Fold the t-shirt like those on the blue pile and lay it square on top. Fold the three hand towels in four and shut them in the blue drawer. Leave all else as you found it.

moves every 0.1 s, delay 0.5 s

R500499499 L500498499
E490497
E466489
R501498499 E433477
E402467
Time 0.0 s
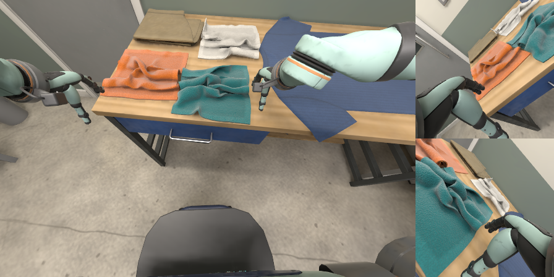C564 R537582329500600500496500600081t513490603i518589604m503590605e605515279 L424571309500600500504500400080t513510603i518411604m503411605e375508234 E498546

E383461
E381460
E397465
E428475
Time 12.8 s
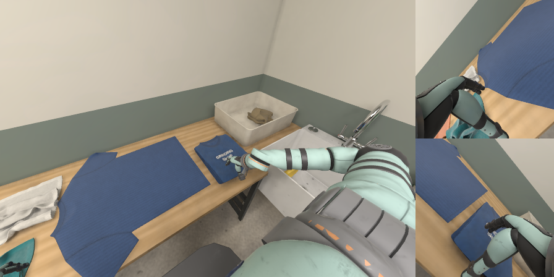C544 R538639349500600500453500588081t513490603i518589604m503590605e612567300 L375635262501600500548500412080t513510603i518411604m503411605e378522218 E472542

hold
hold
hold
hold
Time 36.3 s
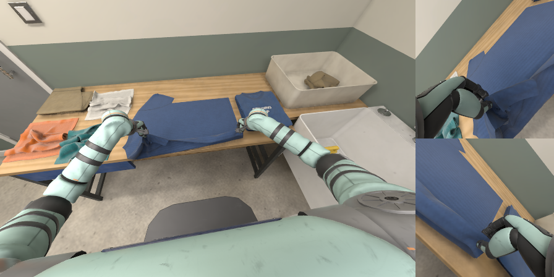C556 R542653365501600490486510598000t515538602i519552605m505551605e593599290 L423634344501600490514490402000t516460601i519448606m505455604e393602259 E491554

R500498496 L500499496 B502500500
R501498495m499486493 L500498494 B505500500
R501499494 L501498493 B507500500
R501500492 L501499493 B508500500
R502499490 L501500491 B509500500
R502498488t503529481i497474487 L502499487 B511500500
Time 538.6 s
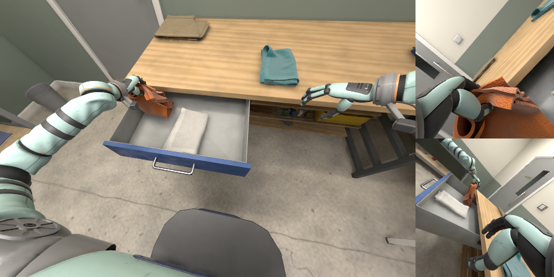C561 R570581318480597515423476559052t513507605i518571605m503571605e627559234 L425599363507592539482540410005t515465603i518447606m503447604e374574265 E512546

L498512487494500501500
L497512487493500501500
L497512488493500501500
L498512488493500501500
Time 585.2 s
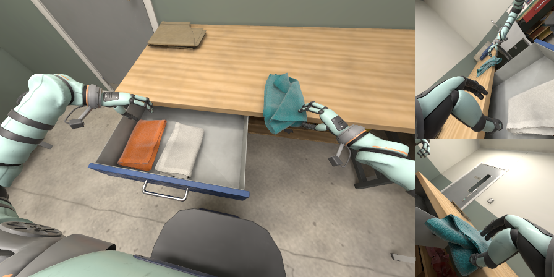C561 R575600326466570562466429562038t513514605i518564605m504565605e627570219 L437589326532594509409534474053t513494605i518428605m504428605e369572255 E512546

Rt500503500i500497500m500498500
Rt500505500m500499500
R500498499t501517497i500489498m500495499
Rt500501500i500499500m500499500
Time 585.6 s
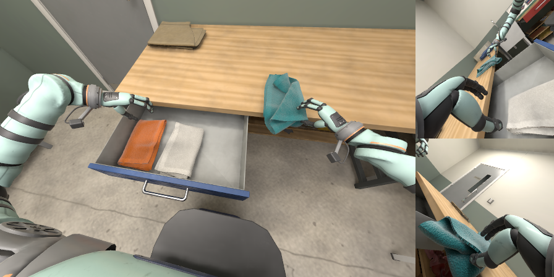C561 R574599328465570562466429561038t513514605i518564605m504565605e627570221 L437589326532594509409534475053t513494605i518428605m504428605e369572255 E512546

Rt501511497i500492498m500495499
Rt500496501i500501501m500499501
Rt500501500i500499500m500500501
Rt501512497i500493498m500496499
Rt500499501i500499500m500498500
Rt499499501i500499501m500495500
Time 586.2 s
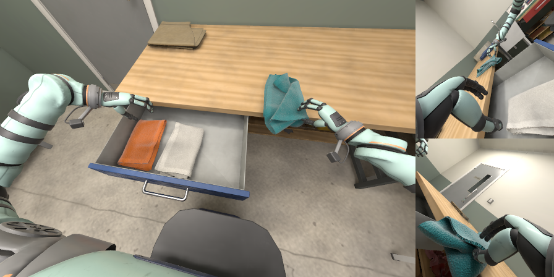C561 R574599328465570562466429561023t513524603i518557604m504562604e627570221 L437589326532594509409534474053t513494605i518428605m504428605e369572255 E512546

R499498499t499494502i500504502m500499501
Rt500509498i500495499m500497499
R500498499t500499500i500499500m500498500
Rt500506499i500495499m500497500
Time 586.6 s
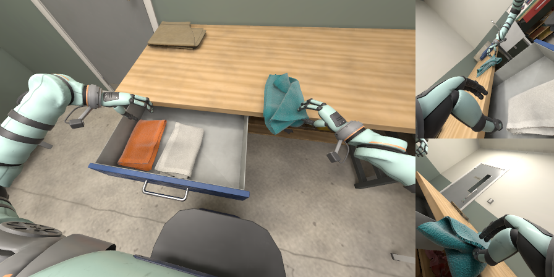C561 R574599328465570562466429561021t513525603i518556604m504561605e627570221 L437589326532594509409534474053t513494605i518428605m504428605e369572255 E512546

Rt502515495i500490497m500494499
R500498499t500499501i500499501m500497501
Rt501508498i500495499m500496499
Rt501515494i499489496m500494498
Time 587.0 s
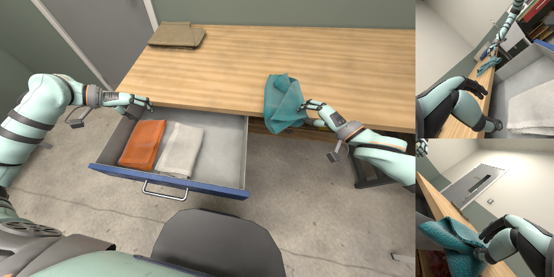C561 R574599328465570562466429561018t513525604i518555605m504557605e626570221 L437589326532594509409534474053t513494605i518428605m504428605e369572255 E512546

Rt504529484i499479490m500489495
Rt504531481i499478489m500488495
Ri499478488
R500498499t504530481i500478488
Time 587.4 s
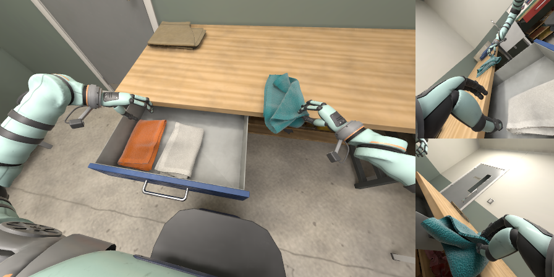C561 R574598328465570562466429561004t514534602i518549604m504552605e627570221 L437589326532594509409534474053t513494605i518428605m504428605e369572255 E512546

Rt504530480i499476487m501492496
hold
hold
Rm500492496
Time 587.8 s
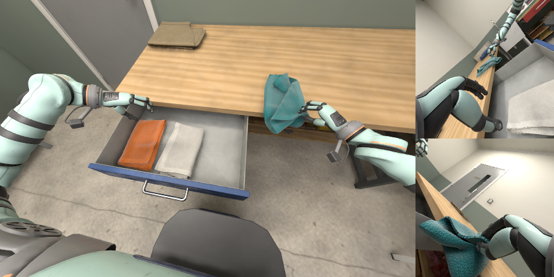C561 R574598328465570562466429561000t514536602i517547604m504547603e627570221 L437589326532594509409534475053t513494605i518428605m504428605e369572255 E512546

Ri498475486
Rt504530481
hold
hold
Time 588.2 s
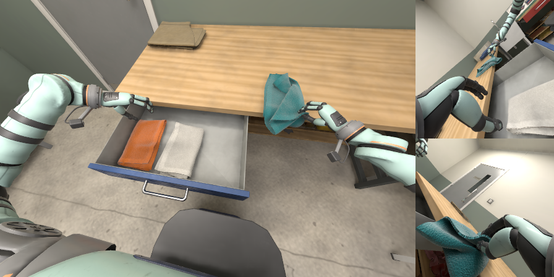C561 R574598328465570562466429561000t515538602i518548605m504544602e627570221 L437589326532594509409534474053t513494605i518428605m504428605e369572255 E512546

Ri498474486m500491496
Rt504530480
hold
Ri498473485
hold
R499496500499500500500
R499491502498501499500m499490495
R500487503497501498500
R500483504495501497500
R499480506494501497500
R498480507494501497500
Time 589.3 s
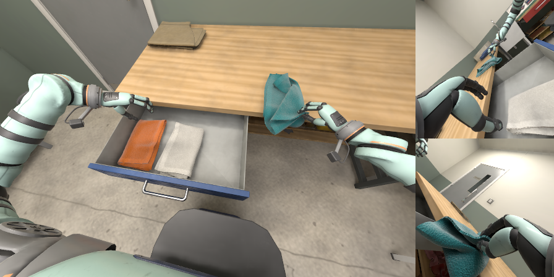C561 R574598328465570562466429561000t514538602i518548605m506545603e627570221 L437589326532594509409534474053t513494605i518428605m504428605e369572255 E512546

R498480508493501497500
R498480509493502497500t503531479
R498481510494502497500
R498482511494501497500
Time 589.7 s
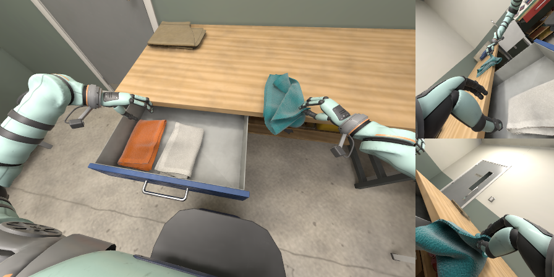C561 R574594329468574559465433565000t516538602i518548606m507544604e628564224 L437589326532594509409534474053t513494605i518428605m504428605e369572255 E512546

R498483512493501496500i498473485
R497484513493502496500
R496485514493502497500
R495485515494501497500
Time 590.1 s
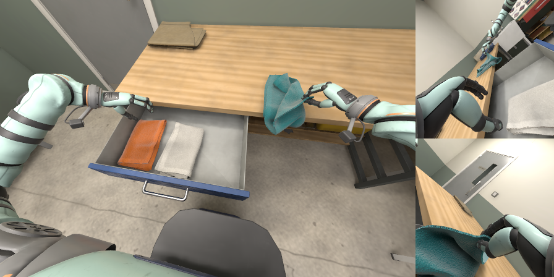C561 R573586333473581552464442573000t516538602i518548605m507544604e629550231 L437589326532594509409534474053t513494605i518428605m504428605e369572255 E512546

R495486516494501496500
R496487517493502496500
R496488517494502497500
R495489515495501498500
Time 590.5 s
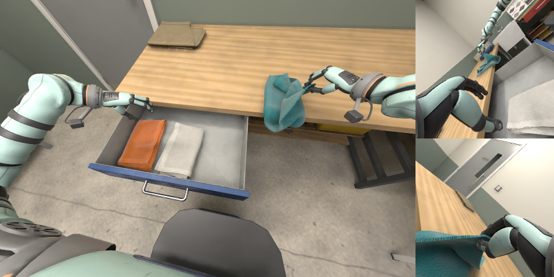C561 R572579339479587544462451579000t516538602i518548605m507544604e627538239 L437589326532594509409534474053t513494605i518428605m504428605e369572255 E512546

R496491512496501498500
R498493509497501498500
R499495505498501499500
hold
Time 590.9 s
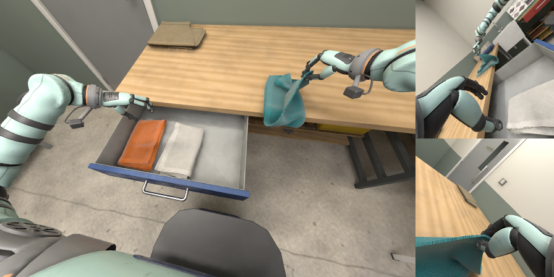C561 R571574346484593534462462584000t516538602i518547605m507544604e622534248 L437589326532594509409534474053t513494605i518428605m504428605e369572255 E512546

hold
hold
hold
hold
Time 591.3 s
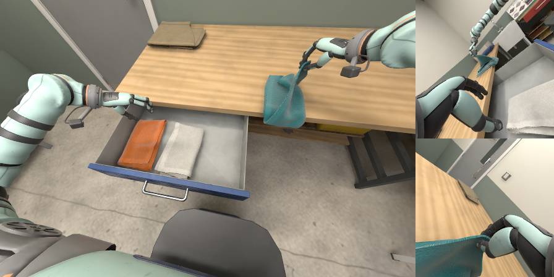C561 R569571352488595528462469587000t516538602i518547605m507544604e619532254 L437589326532594509409534474053t513494605i518428605m504428605e369572255 E512546

hold
hold
hold
R499499502499500499500
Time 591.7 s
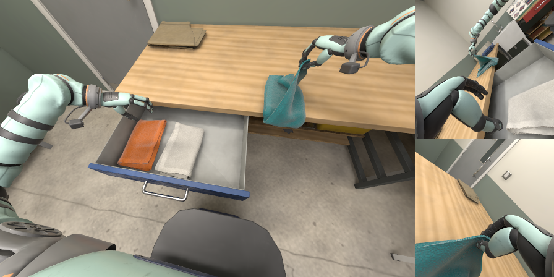C561 R569571353488595527462470588000t516538602i518547605m507544604e618532255 L437589326533594509409534474053t513494605i518428605m504428605e369572255 E512546

R498501506
R496503510499501499500
R496503513498502499500
R495504514498501499500
R495505515498501499500
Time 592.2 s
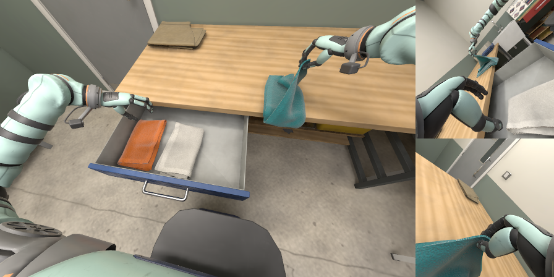C561 R569571353488595527462470588000t516538602i518547605m507544604e618532255 L437589326533594509409534474053t513494605i518428605m504428605e369572255 E512546

R495506516498502499500
R495507516498502499500
R495508515498501499500
R496508514498501499500
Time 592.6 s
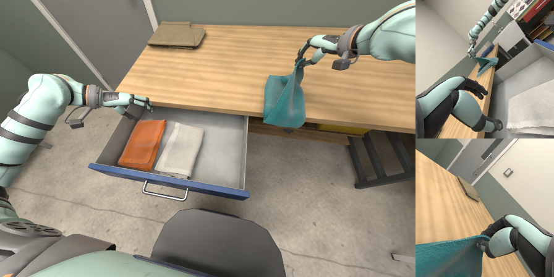C561 R568572357490596525463473589000t516538602i518547605m507544604e615533260 L437589326532594509409534474053t513494605i518428605m504428605e369572255 E512546

R496510513498502499500
R496511513498502499500
R497511512498502499500
R497512511498502499500t503531479
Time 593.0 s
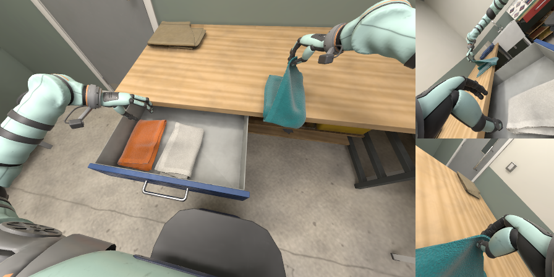C561 R565576365491597522464477591000t516538602i518547605m507544604e609535267 L437589326532594509409534474053t513494605i518428605m504428605e369572255 E512546

R496514511498501499500
R497514510497501499500
R497514509497502499500
R497514508498502499500
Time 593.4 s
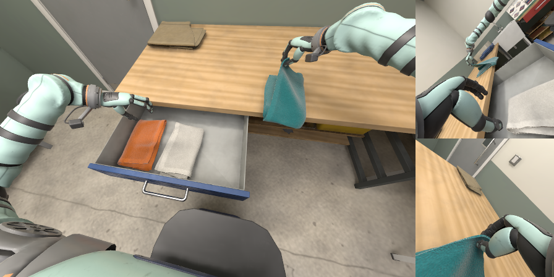C561 R563581371493598518466481592000t516538602i518547605m507544604e603538274 L437589326532594509409534474053t513494605i518428605m504428605e369572255 E512546

R497514506499501498500
R498512505499501499500
R499509504499501499500
R499506502499501499500
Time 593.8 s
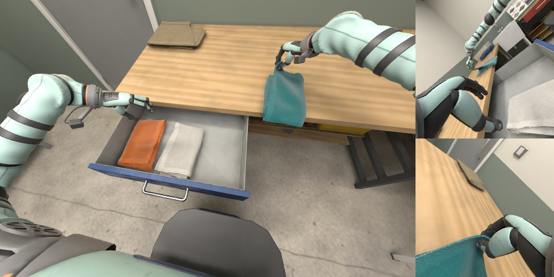C561 R562587376495599514467485593000t516538602i518547605m507544604e596542279 L437589326532594509409534474053t513494605i518428605m504428605e369572255 E512546

R499503500
hold
hold
hold
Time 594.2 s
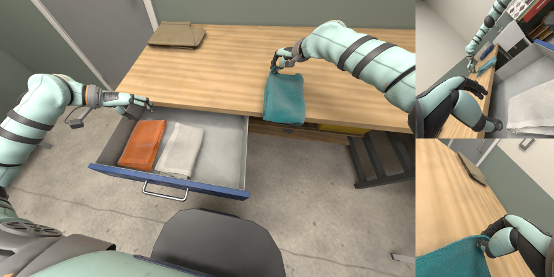C561 R560594380497599511469489594000t516538602i518547605m507544604e589546283 L437589326533594509409534474053t513494605i518428605m504428605e369572254 E512546

hold
R500499498t503531480
R500500498500500501500t501523487i498480490m497493496
R501500498t498504498i499494497m497501499
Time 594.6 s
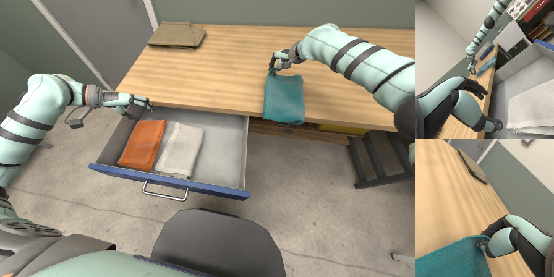C561 R560596381498599510470490595000t516538602i518547605m507544604e587547284 L437589326533594509409534474053t513494605i518428605m504428605e369572255 E512546

R501501498t497493502i500501500m498504501
R500501498t497485502i499507499m499511501
R500500498t497488502i500502499m499507502
R500500498t498486501i500507500m499509501
R500500499t500496500i500502500m500502500
R500499502t500494500i500507500m500506500
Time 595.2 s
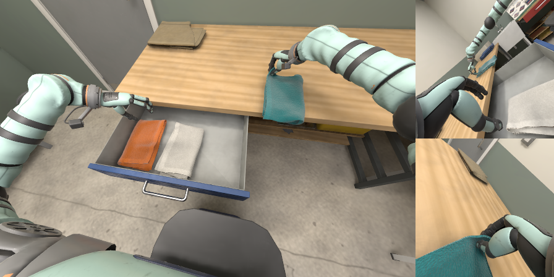C561 R560597381497599510470490595000t515538602i518548606m505544604e587548284 L437589326533594509409534474053t513494605i518428605m504428605e369572254 E512546

R499499505502500501500t501499500i500502500m500502500
R497498508503500501500t500496500i500505500m500505500
R496498510503500501500t500498500i500502500m500502500
R496498511504501501500t500497500i500503500m500503500
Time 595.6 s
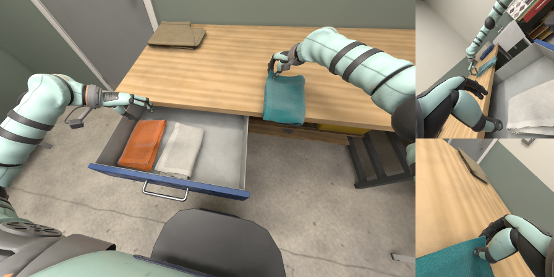C561 R560598381497599510470490595015t512525604i518553605m503553605e587548284 L437589326533594509409534474053t513494605i518428605m504428605e369572254 E512546

R497497511506502501500i500502500m500502500
R498494509507504502500t500498500i500502500m500502500
R498490506508504502500t500498500i500503500m500502500
R500484502507504501500i500502500
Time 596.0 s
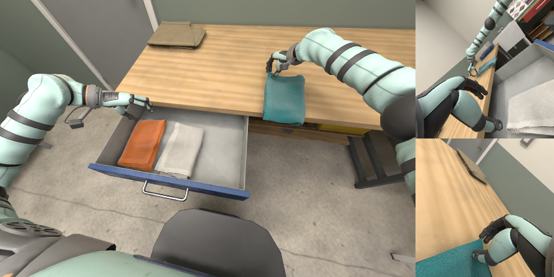C561 R559598384496599512470488594024t512521604i518557605m503558605e583550286 L437589326533594509409534474053t513494605i518428605m504428605e369572255 E512546

R502478497505504501500t501498500i500502500m500502500e512486497
R502475491504503501500
R503474487503503501500t500498500i500502500m500502500
R504476484502504501500t500498500
